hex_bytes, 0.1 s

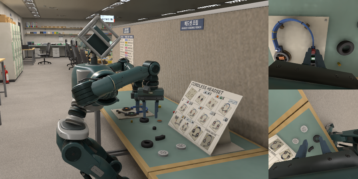R 72 335 1042, 0 100 0, -100 0 4, 39. L 24 473 1597, 0 100 -1, 11 -1 -99, 14. Base. Camera 517, 0 21 98, 100 0 0

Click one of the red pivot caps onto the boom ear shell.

800800800800800800A4C80180081D800800800F08800800800
